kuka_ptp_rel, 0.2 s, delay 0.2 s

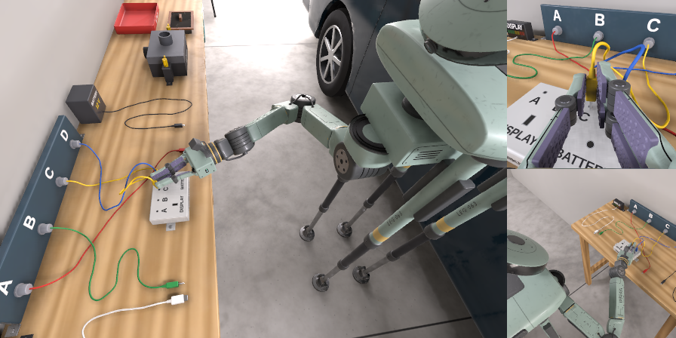R joints 87 72 -85 134 -146 34 43, 775 -26 951, 92 37 -14, 38 -93 2, 11. Torso joints 583. Base. Camera 602 373 1532, -12 -57 -81, -99 14 4

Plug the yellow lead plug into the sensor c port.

PTP_REL {A1 0.34, A2 -3.48, A3 0.04, A4 0.03, A5 -1.07, A6 -0.65, A7 -2.66}
GRIP(0.0)
